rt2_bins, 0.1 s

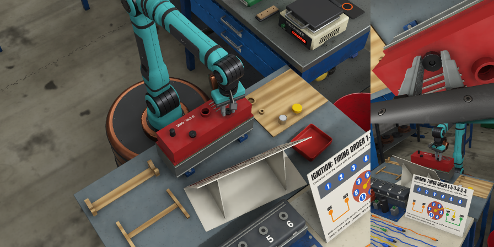R 554 -4 195, 0 0 -100, -27 -96 0, 27. Camera 1324 -681 1553, -49 31 -81, 61 79 -7

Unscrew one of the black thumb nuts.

0 128 128 127 128 128 123 159
